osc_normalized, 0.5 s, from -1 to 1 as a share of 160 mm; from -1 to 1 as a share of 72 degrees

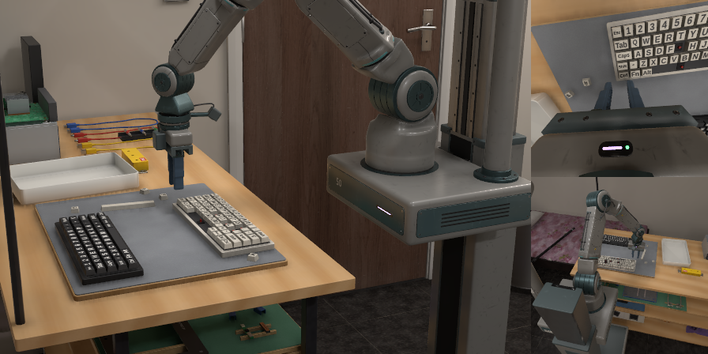R 500 -186 78, 0 0 -100, 3 100 0, 27. Base. Camera 988 1479 646, -37 -88 -31, -92 39 0

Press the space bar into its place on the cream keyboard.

[0.550, -0.292, -0.113, 0.000, 0.000, -0.059, 0.51, 0.000, 0.000, 0.000]
